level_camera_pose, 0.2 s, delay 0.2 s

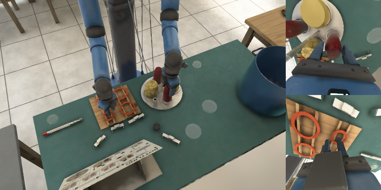R -181 962 541, 1 100 1, -56 1 -83, 26. L 132 878 620, 0 100 0, 43 0 -90, 60. Base. Camera 1013, 0 83 55, 100 0 0
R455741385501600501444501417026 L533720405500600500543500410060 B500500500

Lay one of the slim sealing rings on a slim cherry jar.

R455744385501600501444501417026 L533722405500600500543500410051
